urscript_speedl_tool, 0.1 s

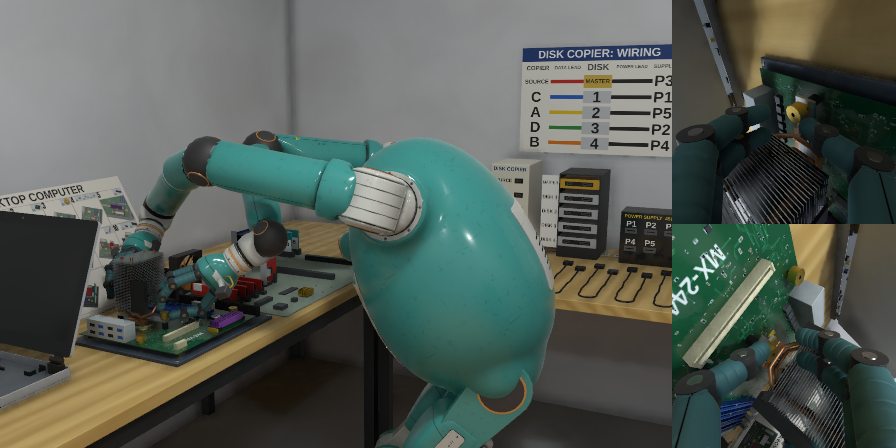R -326 435 1407, -83 55 -7, -48 -77 -42, 22, tips 0 -21 146, 12 18 147, -12 18 147. L -434 434 1477, -19 65 -73, 45 72 53, 24, tips 0 22 146, 12 -19 147, -12 -19 146. Base. Camera 500, 0 19 98, 100 1 0

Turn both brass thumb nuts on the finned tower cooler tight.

speedl(in_tool([-0.115, -0.022, 0.038, 0.00, 0.00, 0.00]), a=5) # right
rq_move(217) # right
set_thumb([0.000, 0.000, 0.000]) # right
set_index([0.000, 0.000, 0.000]) # right
set_middle([0.000, 0.000, 0.000]) # right
speedl(in_tool([0.119, -0.025, -0.011, 0.00, 0.00, 0.00]), a=5) # left
rq_move(211) # left
set_thumb([0.000, 0.000, 0.000]) # left
set_index([0.000, 0.000, 0.000]) # left
set_middle([0.000, 0.000, 0.000]) # left
set_base([0.000, 0.000, 0.00])
